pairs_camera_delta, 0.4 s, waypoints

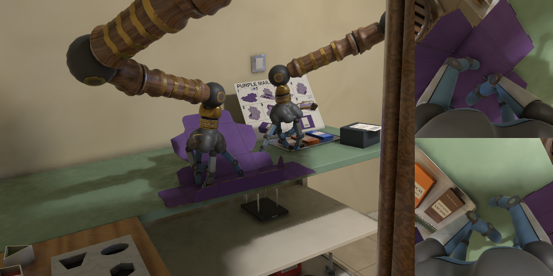R 335 26 1394, 23 92 31, -86 34 -38, 86, tips 0 34 122, 27 0 179, 0 140 161, -27 0 179. L -17 143 1127, -11 98 18, -93 -4 -37, 87, tips 0 -35 122, 28 0 179, 0 -141 160, -28 0 179. Base. Camera 1299, -9 -96 -25

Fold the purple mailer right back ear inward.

R: position x=+13 y=-7 z=-57 rotation rx=+0.2 ry=+5.1 rz=+2.7 grip=+1 thumb thumb_x=+0 thumb_y=-1 thumb_z=-1 index index_x=+0 index_y=+0 index_z=+0 middle middle_x=+1 middle_y=+0 middle_z=+0 ring ring_x=+0 ring_y=+0 ring_z=+0 | L: position x=-1 y=+5 z=+0 rotation rx=-1.3 ry=-0.5 rz=+2.8 grip=-17 thumb thumb_x=+0 thumb_y=+0 thumb_z=+0 index index_x=+0 index_y=+0 index_z=+0 middle middle_x=-2 middle_y=+8 middle_z=+5 ring ring_x=+0 ring_y=+0 ring_z=+0 | base forward=+0 left=+0 turn_left=+0.0
